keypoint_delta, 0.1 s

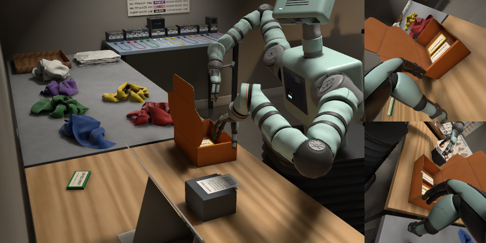R 130 542 1655, -9 100 -2, -11 -3 -99, 50, tips 13 8 104, 18 71 105, 3 71 105. L 131 547 1211, -12 99 -5, 53 2 -85, 77, tips 12 5 105, 18 -84 105, 3 -84 106. Base. Camera 686, -1 37 93, 100 2 0

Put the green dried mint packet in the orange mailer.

R500500500500501505499501496t500500500i500500500m500501500 L489497444523500515504502490t500500500i500500500m500500500 B500500500
